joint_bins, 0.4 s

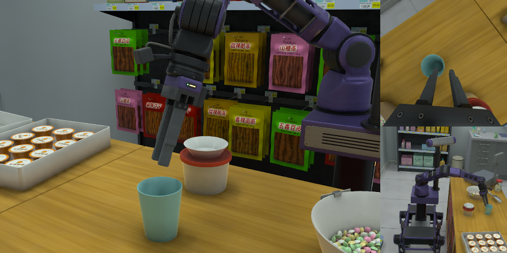R joints -35 54 63 87 -66 54 -116, 214 613 124, 14 34 -93, 78 -62 -11, 28. Torso joints 71. Camera -136 1118 361, 48 -83 -29, -87 -50 0

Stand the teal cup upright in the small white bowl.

123 137 120 125 121 119 129 89 128
